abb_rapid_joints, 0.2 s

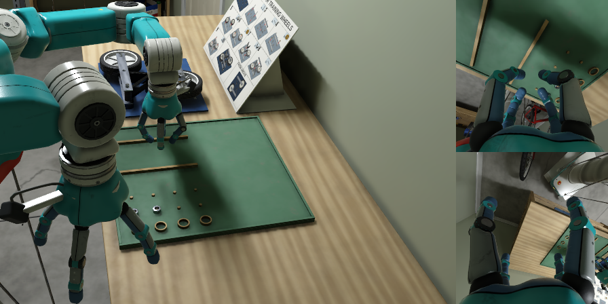R joints 134 57 -115 89 -46 83 130, 460 -210 1174, -1 0 -100, -7 100 0, 126, tips 0 -73 123, 72 0 123, 0 72 123, -72 0 123. L joints 56 68 -43 120 -92 101 75, 392 296 972, -1 1 -100, 97 23 -1, 33, tips 0 23 123, 23 0 123, 0 -23 123, -24 0 123. Torso joints 442. Base. Camera 666 -617 1677, -10 79 -61, 98 19 9
T_ROB_R: MoveAbsJ [134.4,57.1,-115.4,89.4,-45.9,83.4,129.8], vmax, fine, tool0;
T_ROB_R: g_MoveTo 126.1;
T_ROB_R: Set_thumb [0.0,-72.6,123.2];
T_ROB_R: Set_index [72.4,0.0,123.3];
T_ROB_R: Set_middle [0.0,72.4,123.3];
T_ROB_R: Set_ring [-72.4,0.0,123.3];
T_ROB_L: MoveAbsJ [55.9,67.8,-43.1,120.0,-91.9,101.4,74.6], vmax, fine, tool0;
T_ROB_L: g_MoveTo 32.8;
T_ROB_L: Set_thumb [0.0,22.9,122.9];
T_ROB_L: Set_index [23.4,0.0,122.8];
T_ROB_L: Set_middle [0.0,-23.3,123.1];
T_ROB_L: Set_ring [-23.6,0.0,122.8];
Set_torso [441.9];
Set_base [0.0,0.0,0.0];

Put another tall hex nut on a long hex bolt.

T_ROB_R: MoveAbsJ [134.3,57.1,-115.4,89.5,-45.9,83.3,129.8], vmax, fine, tool0;
T_ROB_L: MoveAbsJ [63.0,60.3,-51.3,117.3,-93.7,99.4,93.3], vmax, fine, tool0;
T_ROB_L: g_MoveTo 33.0;
T_ROB_L: Set_thumb [0.0,22.8,122.3];
T_ROB_L: Set_index [24.0,0.0,122.9];
T_ROB_L: Set_middle [0.0,-23.2,123.2];
T_ROB_L: Set_ring [-23.6,0.0,122.7];
Set_torso [442.8];
Set_base [0.0,0.1,0.0];
